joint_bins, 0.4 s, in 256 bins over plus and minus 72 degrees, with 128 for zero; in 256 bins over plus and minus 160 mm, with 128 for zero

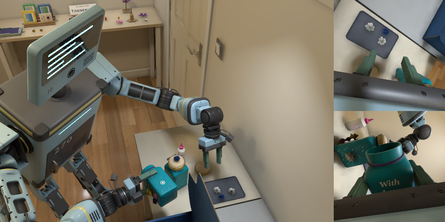R joints 105 31 -120 114 -66 -36 -129, 462 56 162, 42 91 -1, 1 1 100, 80. L joints 79 37 -38 82 66 -89 3, 626 261 151, 28 -33 -90, -45 -87 18, 56. Torso joints 439. Base. Camera 865 -534 1139, -38 65 -65, 86 51 1

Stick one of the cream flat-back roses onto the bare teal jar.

128 128 128 128 128 128 128 162 133 121 121 109 128 131 91 131 128 128 128 128
